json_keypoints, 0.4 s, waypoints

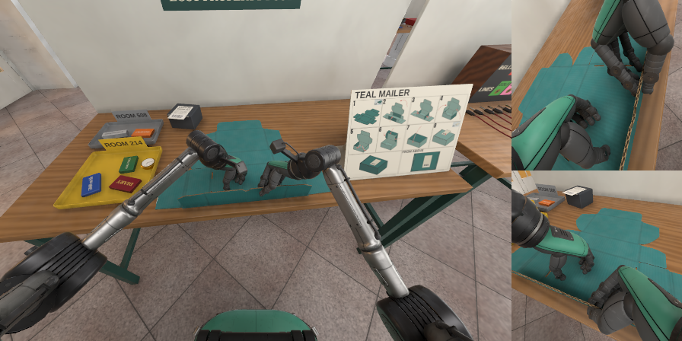R 474 -16 838, -29 50 -82, 96 19 -22, 0, tips 16 33 122, 21 46 124, 5 49 123, -12 58 120, -27 51 109. L 518 75 803, -15 10 -98, -82 55 18, 44, tips 15 -17 124, 21 -76 125, 4 -76 125, -12 -77 122, -28 -79 109. Base. Head 0 39. Camera 145 0 1279, 68 0 -73, 0 -100 0
{"right": {"points": [508.2, -76.6, 935.5, 464.3, -18.2, 839.8, 483.4, -14.4, 835.4], "thumb": [16.0, 33.1, 122.2], "index": [21.1, 45.6, 124.0], "middle": [4.9, 49.1, 123.1], "ring": [-12.4, 57.7, 119.9], "little": [-27.1, 51.3, 109.0]}, "left": {"points": [535.8, 62.6, 920.5, 491.4, 92.5, 808.4, 543.8, 57.4, 796.6], "thumb": [15.2, -17.2, 124.2], "index": [21.1, -76.5, 125.0], "middle": [4.1, -76.2, 125.4], "ring": [-12.4, -77.2, 121.7], "little": [-27.5, -79.2, 109.0]}, "base": [0.0, 0.0, 0.000], "head": [0.002, 0.682]}

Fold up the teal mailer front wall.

{"right": {"points": [515.3, -77.0, 927.1, 467.2, -20.0, 832.5, 486.1, -16.2, 827.3], "thumb": [18.0, 66.0, 108.2], "index": [17.1, 21.4, 110.0], "middle": [4.9, 38.9, 118.8], "ring": [-12.4, 54.6, 120.0], "little": [-27.2, 51.3, 109.1]}, "left": {"points": [536.3, 61.8, 913.2, 488.4, 94.2, 802.6, 543.9, 57.0, 788.7], "thumb": [15.1, -16.4, 124.9], "index": [21.7, -83.1, 126.4], "middle": [4.0, -77.4, 125.9], "ring": [-12.4, -77.9, 121.7], "little": [-27.5, -79.3, 109.0]}, "base": [-0.1, 0.0, 0.001]}
